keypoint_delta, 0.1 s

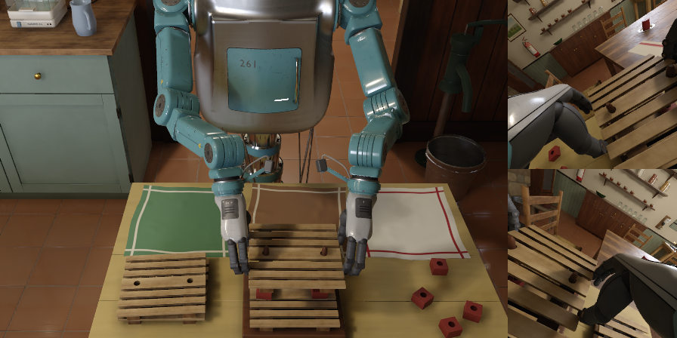R -12 814 733, 22 98 -1, -10 1 -100, 58, tips 9 10 124, 18 86 125, 4 80 125. L 187 812 735, -19 98 0, -7 -1 100, 65, tips 11 -8 124, 18 -88 125, 4 -89 125. Base. Camera 1779, 0 62 78, 100 0 0

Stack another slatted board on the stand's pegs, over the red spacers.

R507504502500500485504500515t505503500i502495500m500500500 L493505502500500503498499494t504502501i503500500m500501500 B500500500
